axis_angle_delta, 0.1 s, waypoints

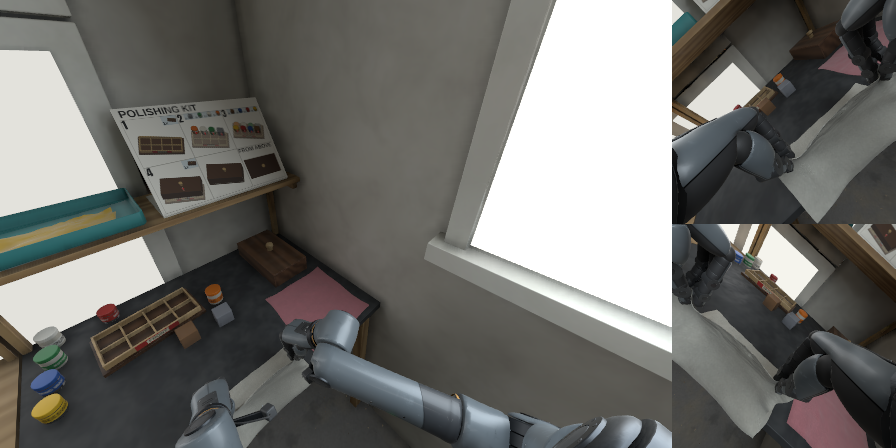R 521 -101 79, 10 7 -99, 86 49 12, 0, tips 15 40 124, 24 50 125, 6 50 126, -13 47 121. L 461 74 80, 12 2 -99, -98 -17 -12, 0, tips 14 -37 124, 24 -48 124, 6 -49 125, -13 -48 121. Base. Head -25 32. Camera 131 -38 721, 77 -36 -53, -42 -91 0

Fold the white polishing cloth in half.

right position: 1.0 0.3 -0.6; rotation: -0.56 0.83 0.00 2.9; thumb: 0.5 2.9 -1.3; index: -0.1 -1.6 -0.7; middle: 0.0 -1.0 -0.5; ring: 0.0 0.0 0.0
left position: 0.9 0.4 -0.6; rotation: -0.10 0.99 0.00 2.9; thumb: 0.6 -3.1 -1.4; index: -0.1 1.7 -0.8; middle: 0.0 1.0 -0.5; ring: 0.0 0.0 0.0
base: 0.0 0.0 0.0
